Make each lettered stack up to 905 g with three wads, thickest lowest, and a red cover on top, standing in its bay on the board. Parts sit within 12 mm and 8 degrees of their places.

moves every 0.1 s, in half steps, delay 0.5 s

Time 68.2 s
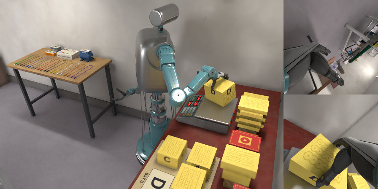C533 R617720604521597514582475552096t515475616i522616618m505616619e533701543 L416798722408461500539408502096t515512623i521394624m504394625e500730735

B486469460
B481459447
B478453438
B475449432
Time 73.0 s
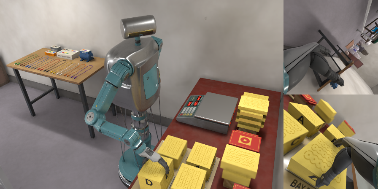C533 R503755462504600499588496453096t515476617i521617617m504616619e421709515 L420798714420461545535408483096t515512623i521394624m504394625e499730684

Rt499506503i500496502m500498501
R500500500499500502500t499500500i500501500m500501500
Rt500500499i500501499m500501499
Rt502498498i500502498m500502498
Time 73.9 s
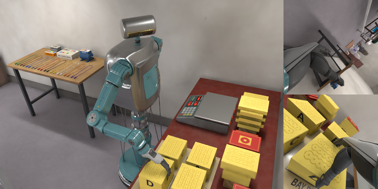C533 R503755462502600499588498452096t515474616i521619617m504618619e422708514 L420798714420461545535408483096t515512623i521394624m504394625e499730684

Rt501499499
Rm500501499
hold
hold
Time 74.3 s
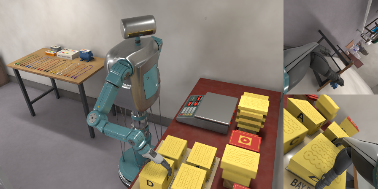C533 R503755462502600499588498452096t514468611i521624612m504625613e422708514 L420798714420461545535408483096t515512623i521394624m504394625e499730684

R500496500
R502484499500498500500
R505466497
R511444493500496500500
R521426486500490500500
R541420475500482500500
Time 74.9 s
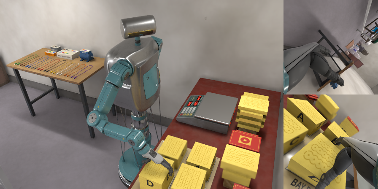C533 R503755462501600499588498452096t515463606i522630607m504630608e422708514 L420798714420461545535408483096t515512623i521394624m504394625e499730684

R557422463500476500500
R565424457502472501500
R563424457500472500500e579460445
R560428460500474500500
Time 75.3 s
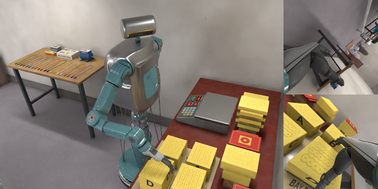C533 R504748461501600499589499454096t515463606i522630607m504630608e422706511 L420798714420461545535408483096t515512623i521394624m504394625e499730684

R557434465501476498500
R547444470499480498500
R539456476499484498500
R521474486
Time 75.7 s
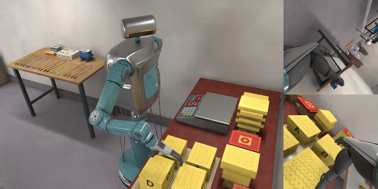C533 R517730453501600500596499471096t515463606i521630607m504630608e437694495 L420798714420461545535408483096t515512623i521394624m504394625e499730684

R507490496
R500498500
R500500500500500500500
hold
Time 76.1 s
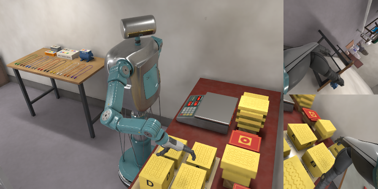C533 R527717446501600500599499488096t515463606i521630607m504630608e452688490 L420798714420461545535408483096t515512623i521394624m504394625e499730684

hold
hold
B500499505
B500498513
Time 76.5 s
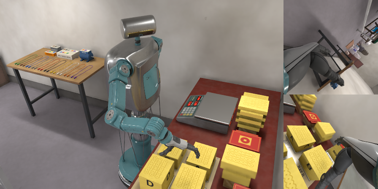C533 R529715445501600500599499490096t515463606i521630607m504630608e454688490 L420798714420461545535408483096t515512623i521394624m504394625e499730684

B500496522
B500494531
B501492539
B501490547
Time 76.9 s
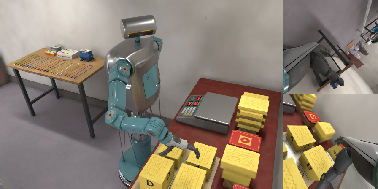C533 R529715445501600500600499490096t515463606i521630607m504630608e455688489 L420798714420461545535408483096t515512623i521394624m504394625e499730684

R501500498 B501489555
B501488561
B501487566
B501486571
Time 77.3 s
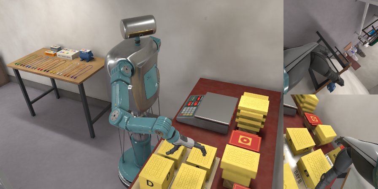C533 R542715448501600501600499498096t515463606i521630607m504630608e465688486 L411798708417461539536408486096t515512623i521394624m504394625e491730683

B502485575
B502484578
B502484580
B501484581
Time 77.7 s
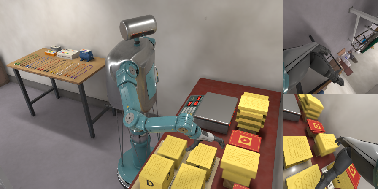C533 R568715457501600501599499515096t515463606i521630607m504630608e488688481 L395798691411461524538408492096t515512623i521394624m504394625e477730680

B501484580
B502485578
B502485576
B502486573
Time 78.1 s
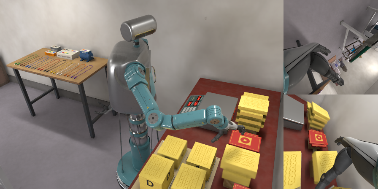C533 R597715473501600501594499535096t515463606i521630607m504630608e510688481 L380798667408461505539408500096t515512623i521394624m504394625e464730675

B501487568
B501488563
B501488557
B501490549
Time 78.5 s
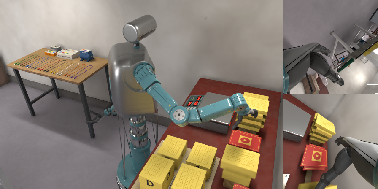C533 R629715505500600501581499559096t515463606i521630607m504630608e547688489 L367798632410461480538408511096t515512623i521394624m504394625e445730661

B500492542
B500493534
B500495525
B500497516
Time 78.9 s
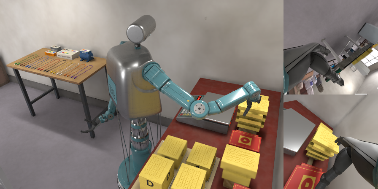C533 R647715533500600501567499574096t515463606i521630607m504630608e569688501 L364798604416461462535408518096t515512623i521394624m504394625e435730648

B500499508
hold
hold
hold
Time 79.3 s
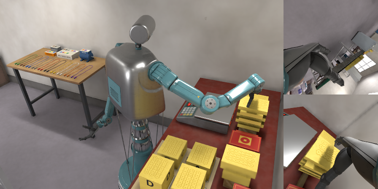C533 R654715551500600501557499582096t515463606i521630607m504630608e579688508 L365798587421461452532408522096t515512623i521394624m504394625e431730641

hold
hold
R522508506500492500500
R541520510500486500500
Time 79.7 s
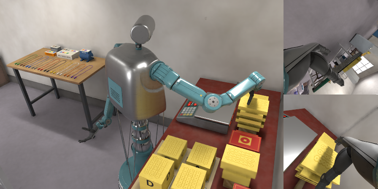C533 R655715555500600501556499583096t515463606i521630607m504630608e580688510 L366798585422461450532408523096t515512623i521394624m504394625e430730640

R537532513500486500500
R520540508500492500500
R507538503
R502528500
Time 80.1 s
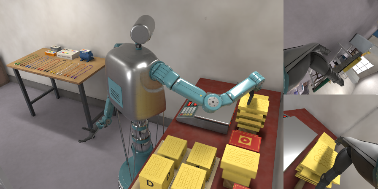C533 R657715555500600501554499584096t515463606i521630607m504630608e582687511 L366798585422461450532408523096t515512623i521394624m504394625e430730640

R500516500
hold
hold
hold
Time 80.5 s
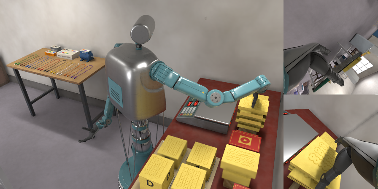C533 R662722557500600502548499588096t515463606i521630607m504630608e585686519 L366798585422461450532408523096t515512623i521394624m504394625e430730640

R502508500500498498500t500505506i500493506m500494505
R502514500t500511509i500487510m500489509
R500514502t500512509i500486511m500488510
R500510500t500510507i500486510m500488509
Rt500504504i500488508m500488508
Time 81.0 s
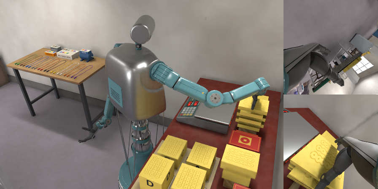C533 R662725557500600502548499588096t515463606i521630607m504630608e585688519 L366798585422461450532408523096t515512623i521394624m504394625e430730640

R500504500498500500500t500496497i500494502m500500499
Rt500499497i499494501
Rt500502499
Rt500506503i500493503m500497501
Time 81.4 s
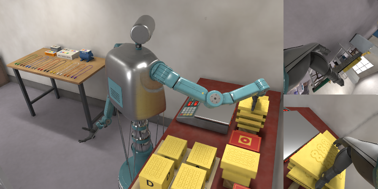C533 R663727557501600502547498588096t515472614i521619616m504621616e585688519 L366798585422461450532408523096t515512623i521394624m504394625e430730640

Rt500506504i500493503
hold
Rt500505502i500490504m500497502
Ri500488505m500497502
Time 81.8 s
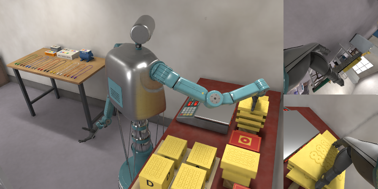C533 R663727557501600501547499588096t515470612i521613620m504617618e585689520 L366798585422461450532408523096t515512623i521394624m504394625e430730640

R500498500t499504502m500496502
R498484498
R493466493500502500500
R477452476500510500500
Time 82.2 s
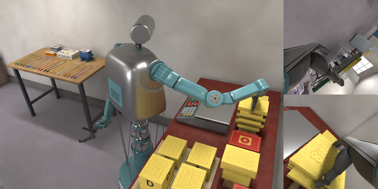C533 R662727557501600501547499588096t516475615i521614620m504614620e585689520 L366798585422461450532408523096t515512623i521394624m504394625e430730640

R457452458500518500500
R440470445500522500500e443494399
R433490442500522500500e433488397
R432498444502522502500e429504418
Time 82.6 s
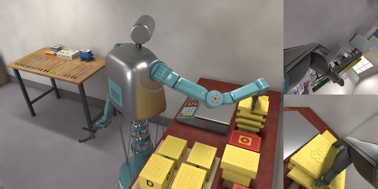C533 R662724556501600501548499588096t515477617i522611621m504612622e585688518 L366798585422461450532408523096t515512623i521394624m504394625e430730640

R430498445502522502500e426534447
R425502439500524502500t499500500i499491503e422552464
R419504432498528502500e411556471
R412506428498530502500
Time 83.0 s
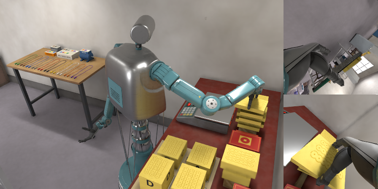C533 R652718547501600500559499581096t515478617i522610622m504611622e577688504 L366798585422461451532408523096t515512623i521394624m504394625e430730641

R408508426500532502500t500505502i499487505m500496502
R408510426500532502500
R408510426498532502500
R408512426498532502500
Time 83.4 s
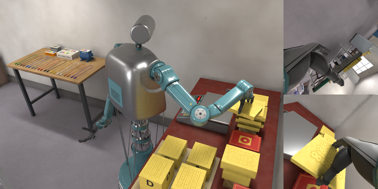C533 R635717533502600501574498567096t515477617i521609622m504610622e556696490 L366798585422461450532408523096t515512623i521394624m504394625e430730640

R408512426498530502500
R408512426500530502500
R410514426500532502500
R410514424500532502500
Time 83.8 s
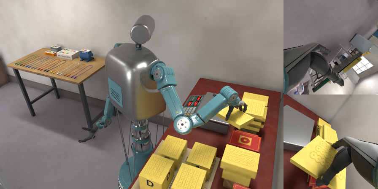C533 R616718517502600501587497548096t515477617i521607624m504608624e535706488 L366798585422461450532408523096t515512623i521394624m504394625e430730640

R412514424500530502500
R414512423500530502500
R415512421500532502500
R417510419498532502500
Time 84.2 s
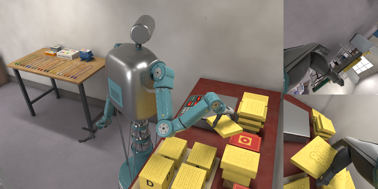C533 R599720504503600501595497530096t515477617i521606624m504607624e519711490 L366798585422461450532408523096t515512623i521394624m504394625e430730640

R421512418498530502500e449500532
R425514417500530502500e468508533
R428520416500530500500e473506530
R430526414500530500500e474500522
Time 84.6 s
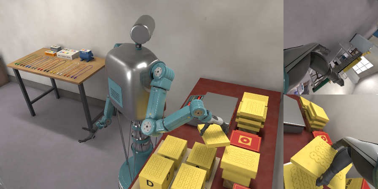C533 R578723485503600500600497504096t515477617i521606624m504607624e495713498 L366798585422461450532408523096t515512623i521394624m504394625e430730640

R434530411498530500500e478496514
R437534410498530502500e487496507
R445536415498528502500
R455538425498524500500
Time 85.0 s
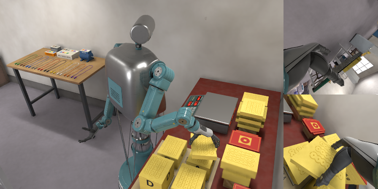C533 R563725470502600500599498485096t515477617i521606624m504607624e488713503 L366798584422461450532408523096t515512623i521394624m504394625e430730640

R469544445498516500500
R481550465500510500500
R493544483500506500500
R496534493
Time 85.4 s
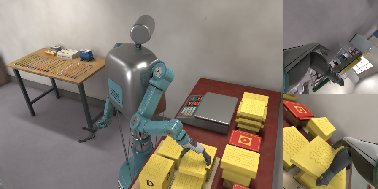C533 R548733449502600499592498461096t515477617i521606624m504607624e483713507 L366798584422461450532408523096t515512623i521394624m504394625e430730640

R500518498
hold
hold
hold
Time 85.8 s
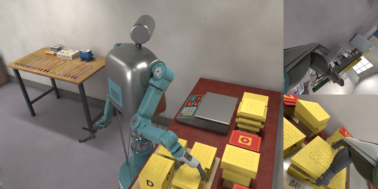C533 R543743440502600499588498453096t515477617i521606624m504607624e484714508 L366798585422461450532408523096t515512623i521394624m504394625e430730640

R502500498500500500500
hold
R500502500
hold
hold
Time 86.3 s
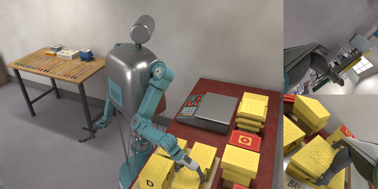C533 R543744439503600498588497453096t515477617i521606624m504607624e484715508 L366798585422461450532408523096t515512623i521394624m504394625e430730640

hold
R500500500500500500500
hold
hold
hold
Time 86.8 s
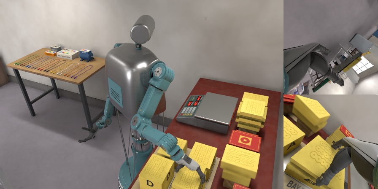C533 R543744439503600498588496453096t515477617i521606624m504607624e484715508 L366798585422461450532408523096t515512623i521394624m504394625e430730640

Rt498506502i500492503
R500502500500500502500t500502501i500496501
R500506502501500504500t500499500i500501500
R500506502t500498499m500501499
Rt500498499i500501500m500502499
Rt500498498i500501499m500503498
Rt500497498i500502499m500504498
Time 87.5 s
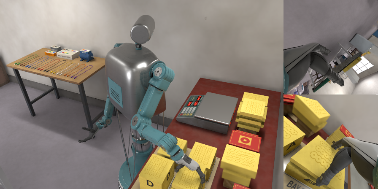C533 R543744439504600498588496453096t515477617i521606624m504607624e484715509 L366798585422461450532408523096t515512623i521394624m504394625e430730640

Rt500492494i500513491m500511493
Rt499489487i500523482m500517489
Rt500492491i500519483m500513491
Ri500510490m500511492
